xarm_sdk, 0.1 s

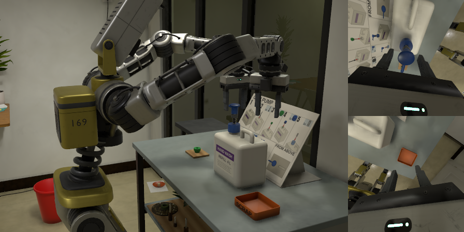R 493 -230 316, 0 0 -100, 63 -78 0, 48. L 529 23 277, 0 0 -100, -100 0 0, 64. Base. Camera -209 -1184 612, 36 90 -26, 93 -38 -1
right.set_servo_cartesian([493.0, -230.1, 316.4, -179.8, 0.0, 39.1])
right.set_gripper_position(373)
left.set_servo_cartesian([528.5, 23.2, 277.0, 180.0, 0.1, -89.7])
left.set_gripper_position(496)
base.move(0.0, 0.0, 0.0)

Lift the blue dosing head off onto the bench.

left.set_servo_cartesian([528.4, 23.2, 277.3, 180.0, 0.1, -89.7])
left.set_gripper_position(187)
